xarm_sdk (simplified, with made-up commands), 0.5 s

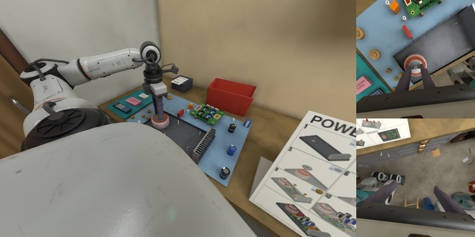R 275 -416 216, 0 0 -100, 0 -100 0, 128. L 272 483 80, 1 0 -100, -6 -100 0, 31. Base. Head 58 42. Camera 115 70 440, 40 63 -67, 84 -54 0
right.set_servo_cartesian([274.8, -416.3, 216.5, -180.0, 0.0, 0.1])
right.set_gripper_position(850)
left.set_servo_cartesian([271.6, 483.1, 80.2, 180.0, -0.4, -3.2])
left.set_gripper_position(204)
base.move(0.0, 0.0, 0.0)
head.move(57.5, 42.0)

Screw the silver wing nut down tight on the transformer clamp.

right.set_servo_cartesian([275.0, -416.1, 216.4, -180.0, 0.0, 0.1])
left.set_servo_cartesian([272.5, 482.6, 78.2, 179.9, -0.3, -3.3])
left.set_gripper_position(303)
head.move(57.4, 42.0)
